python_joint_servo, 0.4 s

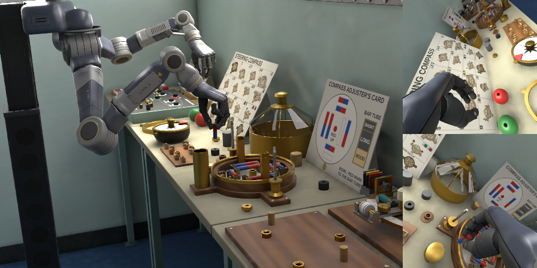R joints 86 45 -54 108 51 -91 -7, 423 -419 151, 1 0 -100, 100 0 1, 3, tips 15 38 124, 24 55 125, 6 56 125, -10 41 57, -21 40 52. L joints 41 75 -62 69 92 -84 -47, 571 188 194, 0 0 -100, -34 94 0, 16, tips 15 -31 125, 24 -62 125, 6 -62 125, -10 -40 66, -22 -39 59. Torso joints 613. Base. Camera -78 -2046 588, 26 93 -26, 96 -29 -6
right.servo_j([1.496, 0.780, -0.938, 1.891, 0.896, -1.590, -0.119])
right.gripper.move(0.003)
right.move_thumb(0.015, 0.038, 0.124)
right.move_index(0.024, 0.055, 0.125)
right.move_middle(0.006, 0.056, 0.125)
right.move_ring(-0.010, 0.041, 0.057)
right.move_little(-0.021, 0.040, 0.052)
left.servo_j([0.713, 1.301, -1.073, 1.198, 1.603, -1.471, -0.822])
left.gripper.move(0.016)
left.move_thumb(0.015, -0.031, 0.125)
left.move_index(0.024, -0.062, 0.125)
left.move_middle(0.006, -0.062, 0.125)
left.move_ring(-0.010, -0.040, 0.066)
left.move_little(-0.022, -0.039, 0.059)
torso.move(0.613)
base.move(0.000, 0.000, 0.000)

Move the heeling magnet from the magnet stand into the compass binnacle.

right.servo_j([1.436, 0.898, -0.879, 1.477, 0.980, -1.420, -0.373])
right.gripper.move(0.000)
right.move_thumb(0.016, 0.047, 0.120)
right.move_index(0.023, 0.050, 0.123)
right.move_middle(0.006, 0.051, 0.123)
right.move_ring(-0.010, 0.042, 0.056)
left.servo_j([0.712, 1.300, -1.074, 1.196, 1.602, -1.470, -0.824])
left.move_middle(0.006, -0.061, 0.125)
left.move_ring(-0.010, -0.040, 0.065)
left.move_little(-0.021, -0.039, 0.059)
